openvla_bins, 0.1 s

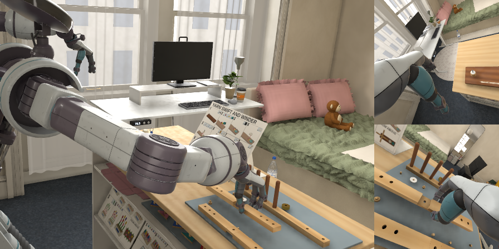R 216 296 1430, -7 95 29, 85 -10 51, 30, tips 21 33 153, 34 84 155, 9 84 154. L -525 -270 2037, -7 95 29, -38 25 -89, 119, tips 21 14 152, 30 -130 154, 6 -130 154. Base. Camera 755, 7 -95 -29

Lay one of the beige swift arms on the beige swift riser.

117 118 141 128 128 128 33 128 128 128 128 128 128 128 128 128 128 128 128 128 128 128 255 128 128 128 128 128 128 128 128 128 128 128 128
